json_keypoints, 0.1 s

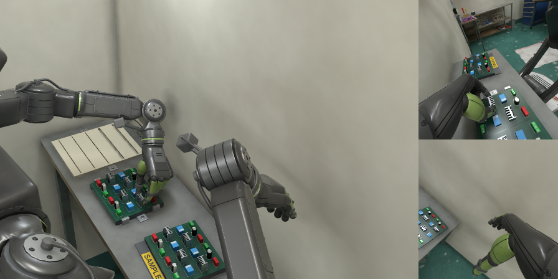R 411 -270 309, 0 0 -100, 100 0 0, 96, tips 15 -12 123, 21 106 124, 4 106 125, -13 107 122, -28 104 102. L 468 143 43, -38 6 -92, 14 99 1, 9, tips 16 -30 124, 15 -63 125, 7 -45 63, -10 -43 56, -22 -42 51. Base. Camera -88 -646 940, 57 57 -59, 73 -68 6
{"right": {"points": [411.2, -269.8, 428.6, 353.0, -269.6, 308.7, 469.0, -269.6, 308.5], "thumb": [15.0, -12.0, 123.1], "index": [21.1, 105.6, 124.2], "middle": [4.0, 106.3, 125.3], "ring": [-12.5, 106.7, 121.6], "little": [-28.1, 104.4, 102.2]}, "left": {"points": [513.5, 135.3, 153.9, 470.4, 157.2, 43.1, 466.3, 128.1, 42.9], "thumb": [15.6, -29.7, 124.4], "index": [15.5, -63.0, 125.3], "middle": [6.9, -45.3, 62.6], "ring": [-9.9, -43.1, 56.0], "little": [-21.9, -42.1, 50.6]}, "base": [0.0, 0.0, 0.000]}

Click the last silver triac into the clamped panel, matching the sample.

{"right": {"points": [411.3, -269.9, 428.5, 353.0, -269.7, 308.7, 469.0, -269.6, 308.4]}, "left": {"points": [513.5, 135.4, 153.9, 469.6, 152.6, 43.0, 466.8, 132.8, 42.9], "thumb": [17.2, -47.6, 118.8], "index": [18.2, -45.9, 119.0], "ring": [-10.1, -42.9, 56.0], "little": [-21.6, -42.1, 50.5]}}
